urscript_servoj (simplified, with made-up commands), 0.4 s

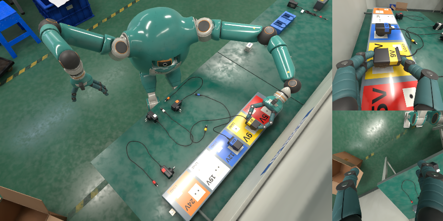R joints 84 133 -33 117 -52 98 113, 336 -419 1001, 0 0 -100, 0 100 0, 126, tips 0 -75 146, 12 74 147, -12 74 147. L joints 98 88 -73 73 -19 59 -172, 638 301 886, 32 -82 -48, -93 -37 2, 54, tips 0 35 145, 12 -37 147, -12 -36 146. Torso joints 320. Base. Camera 995 -216 1841, -49 12 -86, 28 96 -3
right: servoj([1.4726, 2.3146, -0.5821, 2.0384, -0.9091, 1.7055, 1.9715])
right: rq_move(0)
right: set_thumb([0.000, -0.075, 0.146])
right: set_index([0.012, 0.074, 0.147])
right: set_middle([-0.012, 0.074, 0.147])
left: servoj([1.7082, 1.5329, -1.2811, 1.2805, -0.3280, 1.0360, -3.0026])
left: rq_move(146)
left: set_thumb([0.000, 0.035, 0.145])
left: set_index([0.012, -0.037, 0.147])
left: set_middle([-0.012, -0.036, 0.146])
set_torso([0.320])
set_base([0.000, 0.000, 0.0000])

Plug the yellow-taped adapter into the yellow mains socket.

right: servoj([1.4661, 2.3058, -0.5704, 2.0352, -0.9113, 1.7105, 1.9794])
left: servoj([1.6915, 1.5032, -1.2897, 1.2466, -0.3673, 1.0523, -2.9884])
left: rq_move(175)
left: set_thumb([0.000, 0.001, 0.133])
left: set_index([0.012, -0.007, 0.138])
left: set_middle([-0.012, -0.006, 0.138])
